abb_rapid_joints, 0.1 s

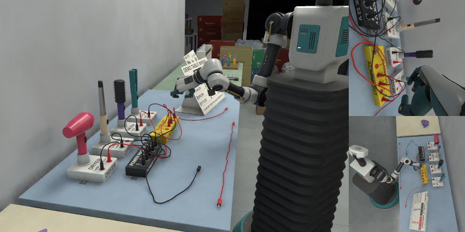R joints 10 3 107 -45 -88 1, 412 -391 983, -26 -61 -75, 90 -42 4, 14, tips 17 26 106, 18 68 108, 6 43 74, -10 40 66, -21 39 59. Torso joints 415. Base. Camera 1232 668 1379, -56 -76 -34, -81 59 0
MoveAbsJ [10.1,2.8,107.0,-45.4,-88.1,1.0], vmax, fine, tool0;
g_MoveTo 14.2;
Set_thumb [17.5,26.4,106.3];
Set_index [17.5,67.9,107.5];
Set_middle [6.1,43.3,73.8];
Set_ring [-10.0,40.0,66.2];
Set_little [-21.5,39.1,59.4];
Set_torso [414.6];
Set_base [0.0,0.0,0.0];

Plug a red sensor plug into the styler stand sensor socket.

MoveAbsJ [9.0,6.5,117.0,-43.0,-98.0,-1.4], vmax, fine, tool0;
g_MoveTo 14.0;
Set_thumb [17.5,26.2,106.3];
Set_index [17.5,68.0,107.5];
Set_middle [5.8,43.5,73.3];
Set_ring [-10.0,40.0,66.4];
Set_little [-21.0,38.8,59.1];
Set_base [0.0,-0.3,0.0];
